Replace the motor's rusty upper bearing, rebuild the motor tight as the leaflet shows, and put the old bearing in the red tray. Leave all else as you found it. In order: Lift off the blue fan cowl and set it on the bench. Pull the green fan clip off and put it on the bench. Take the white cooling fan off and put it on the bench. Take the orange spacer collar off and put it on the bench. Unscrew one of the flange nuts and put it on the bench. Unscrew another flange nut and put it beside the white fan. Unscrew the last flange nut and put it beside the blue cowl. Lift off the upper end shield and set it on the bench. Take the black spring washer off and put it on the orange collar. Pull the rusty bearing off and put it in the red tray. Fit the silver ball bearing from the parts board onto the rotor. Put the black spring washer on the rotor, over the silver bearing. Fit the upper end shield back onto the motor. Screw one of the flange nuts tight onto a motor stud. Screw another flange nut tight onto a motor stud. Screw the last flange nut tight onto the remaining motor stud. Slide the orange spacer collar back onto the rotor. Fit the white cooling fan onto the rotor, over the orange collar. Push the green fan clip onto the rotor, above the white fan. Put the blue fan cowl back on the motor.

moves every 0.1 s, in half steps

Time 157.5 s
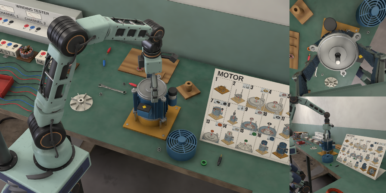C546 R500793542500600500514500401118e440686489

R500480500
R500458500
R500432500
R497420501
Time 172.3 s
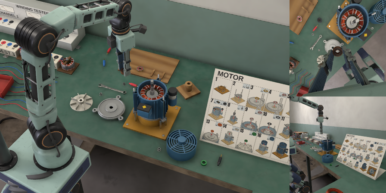C546 R470772550501600501555500417030e419680481

R383500533499482502500
R383500533501480503500
R385500534501480503500
R385500534501480503500
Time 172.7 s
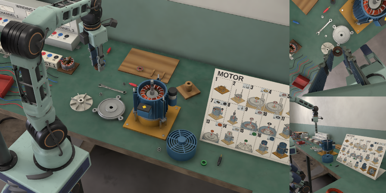C546 R444772557501600500567500425030e412680478

R384500535499480502500
R385500534499482502500
R385500534501482503500
R385500534502480501500
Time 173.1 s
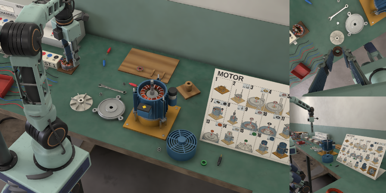C546 R418772564500600500577500436030e411680480

R385500534502480501500
R384500535501480503500
R386500535501480503500
R384500535502480501500e526514566
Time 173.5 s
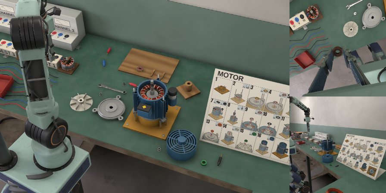C546 R393772571500600500586500449030e414681489

R384500535502482501500e522520578
R385500534501482503500
R385500534499480502500
R382500534500480500500
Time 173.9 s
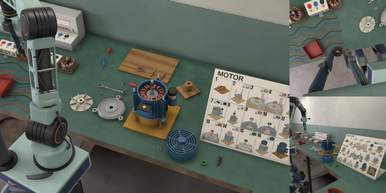C546 R367772578501600500592499462030e416687508

R384504535502480501500
R385510534501480503500
R390526532501482503500
R395544530502484501500
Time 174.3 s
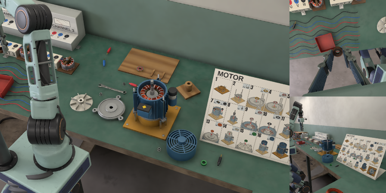C546 R341775585500600499597499476030e405697527

R408566528502484501500
R420586523502486501500
R440600518504490502500e465552545
R457610513504492502500
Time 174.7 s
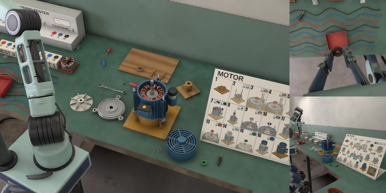C546 R323792590501600500599499486030e393710539

R475614509
R486610506501498503500
R495582504
R501554503
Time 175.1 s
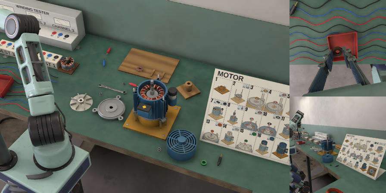C546 R319815591500600500599500488030e388719545

R502526501
hold
hold
hold
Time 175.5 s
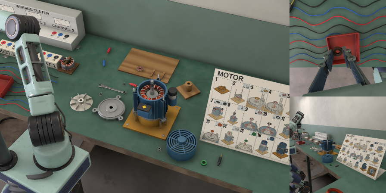C546 R319819592500600501599500488030e388720545

R511500492
R520504484
R523514483
R517528484
